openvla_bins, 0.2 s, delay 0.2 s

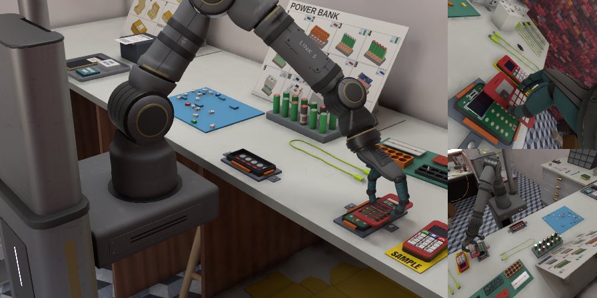R 305 104 1130, 1 90 43, 63 33 -71, 41, tips 12 12 104, 18 65 105, 4 67 105. Base. Camera 640, 0 -90 -44

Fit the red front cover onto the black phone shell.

125 128 139 130 129 129 83 128 128 128 128 128 128 128 128 128 128 128 128
